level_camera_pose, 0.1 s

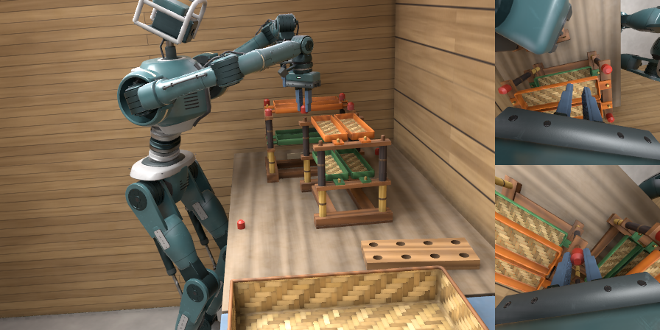R 164 378 1712, 0 100 0, -74 0 68, 22. L 125 313 1836, 0 100 0, -91 0 42, 18. Base. Camera 1478, -2 31 95, 100 8 0
R541595678500600500426500568022 L531578709500600500409500542018 B500500500

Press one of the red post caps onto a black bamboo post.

R541598678500600500426500567000
